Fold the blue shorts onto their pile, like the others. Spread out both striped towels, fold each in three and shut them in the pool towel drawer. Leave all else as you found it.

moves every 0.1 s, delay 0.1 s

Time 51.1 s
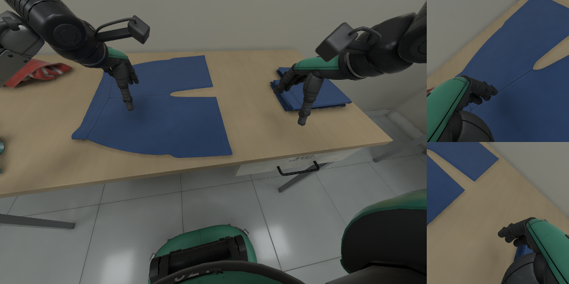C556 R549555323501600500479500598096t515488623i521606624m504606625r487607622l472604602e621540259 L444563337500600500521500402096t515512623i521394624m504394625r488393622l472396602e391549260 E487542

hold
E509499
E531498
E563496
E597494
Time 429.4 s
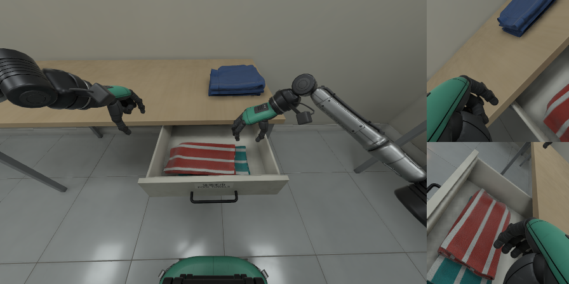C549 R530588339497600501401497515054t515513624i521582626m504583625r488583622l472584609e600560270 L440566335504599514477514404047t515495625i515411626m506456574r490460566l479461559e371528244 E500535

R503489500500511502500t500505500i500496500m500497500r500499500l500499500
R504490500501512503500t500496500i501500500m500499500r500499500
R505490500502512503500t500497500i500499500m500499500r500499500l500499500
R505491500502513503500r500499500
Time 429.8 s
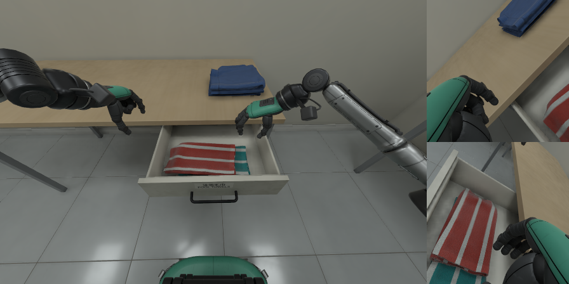C549 R531583339494600503405493531049t515516624i521580626m504581625r488581622l472583609e604559267 L440566335504599514477514404047t515495625i515411626m506456574r490460566l479461559e371528244 E500535

R505492500502514504500t500499500m500499500r500499500l500499500e513494487
R506493500502515504500r500499500
R506493499502515504500r500498500l500499500
R506494500503515505500t500505500i500497500m500499500l500499500
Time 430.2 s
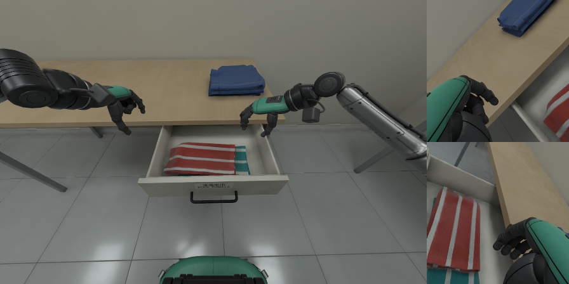C549 R533580339490599507414487550051t515514624i521580626m504580625r488580622l472582609e609557261 L440566335504599514477514404047t515495625i515411626m506456574r490460566l479461559e371528244 E500535

R506494500503515505500t500502500i500499500m500498500l500499500
R506495500503516504500t500504500i500497500l500499500
R505496500504516504500t500499500i500499500m500499500r500499500l500499500
R505496500504515504500l500499500
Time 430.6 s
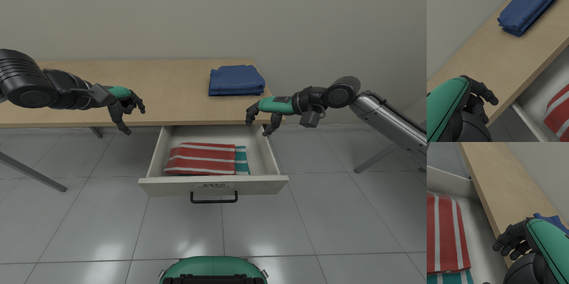C549 R535578339486598514427480565046t515517624i521578626m504578625r488579622l472581609e613556256 L440566335504599514477514404047t515495625i515411626m506456574r490460566l479461559e371528244 E500535

R504497499504514504500t500499500m500499500r500499500l500498500
R503498499504514504500r500499500l500499500
R503499499504514504500i500499500r500499500l500499500
R502500499504514503500t500501500m500499500
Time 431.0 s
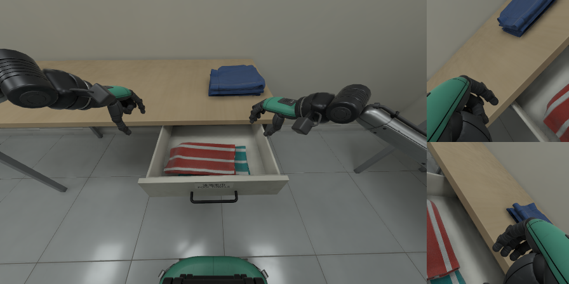C549 R537576340484596524446471579046t515516624i521577626m504577625r488578622l473580609e616555249 L440566335504599514477514404047t515495625i515411626m506456574r490460566l479461559e371528244 E500535

R501500498505513503500r500499500l500499500
R500500498506514503500
R501500498507515502500i500499500r500499500l500499500
R501501499508515502500t500501500m500499500
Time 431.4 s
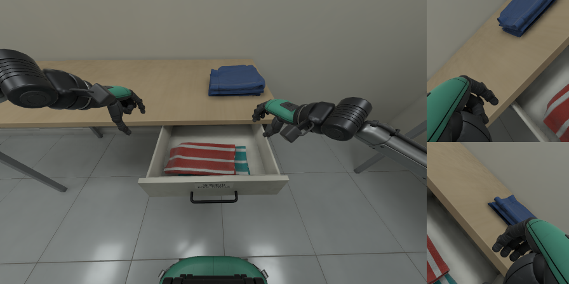C549 R538576340486593535465462586045t515517624i521576626m504576625r488577622l473579609e616558246 L440566335504599514477514404047t515495625i515411626m506456574r490460566l479461559e371528244 E500535

R500501499508514502500t500502500r500499500l500499500
R500500499508514502500t500504500i500497500m500499500
R500500499508514501500t499500500i500499500r500499500l500499500
R500500499507512501500t499500500e490517501
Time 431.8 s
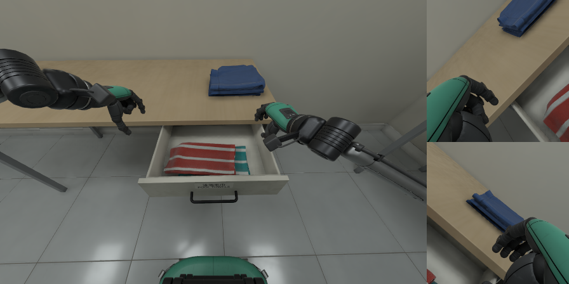C549 R538576340491588547482453586042t515519624i521575626m504576625r488576622l473578609e614564245 L440566335504599514477514404047t515495625i515411626m506456574r490460566l479461559e371528244 E500535

R500500499506511501500m500499500r500499500
R500500499505509500500t500501500
R500500499504506500500
R500501500502503500500
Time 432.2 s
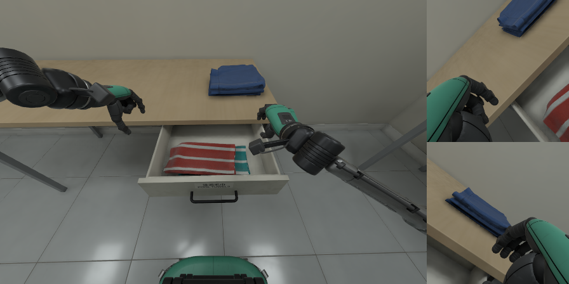C549 R538576339499583556498444583041t515519624i521574626m504575625r488575622l473577609e609571245 L440566335504599514477514404047t515495625i515411626m506456574r490460566l479461559e371528244 E500535

hold
R500500500
hold
B500501500
B496504500
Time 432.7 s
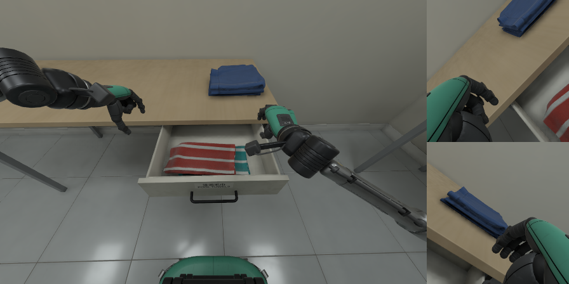C549 R538576339500582557499443582040t515519624i521574626m504574625r488575622l473577609e608572245 L440566335504599514477514404047t515495625i515411626m506456574r490460566l479461559e371528244 E500535

B489511500
B481519500
B475526500
B470531501
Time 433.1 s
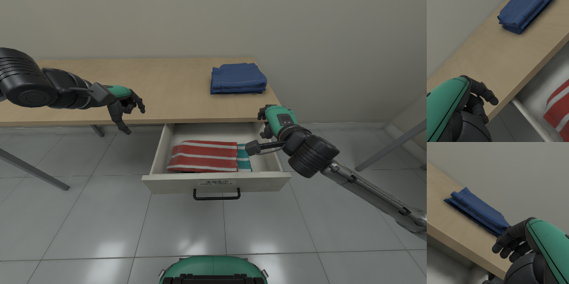C549 R538577339499582557499443582040t515519624i521574626m504574625r488575622l473577609e608571245 L439566334503599513477514404047t515495625i515411626m506456574r490460566l479461559e370528243 E500535

B466535501
B464536500
B464536500
B466535500
